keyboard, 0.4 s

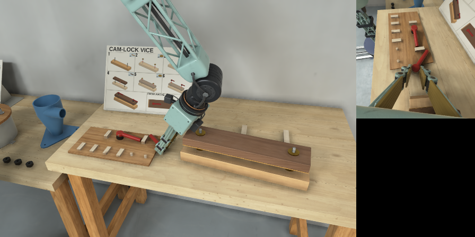R -80 638 797, -44 86 26, 55 3 83, 29. Camera 1490, -2 55 84, 100 4 0

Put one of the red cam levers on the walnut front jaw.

> d9 r55 s2 k1 e3 l1 x10
